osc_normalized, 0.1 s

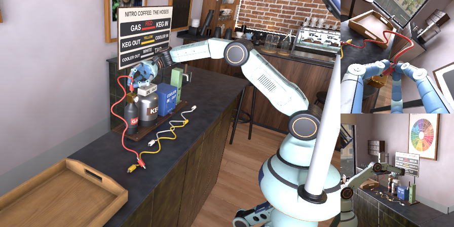R 664 194 1162, 16 94 -30, 98 -11 17, 7, tips 0 -24 145, 4 1 147, -6 2 147. Base. Camera 100 996 1538, 37 -81 -46, -88 -46 9

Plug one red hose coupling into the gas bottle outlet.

[0.000, -0.001, -0.022, 0.000, 0.000, 0.000, 0.73, 0.000, 0.000, 0.000, 0.000, 0.000, 0.000, 0.000, 0.000, 0.000, 0.000, 0.000, 0.000]
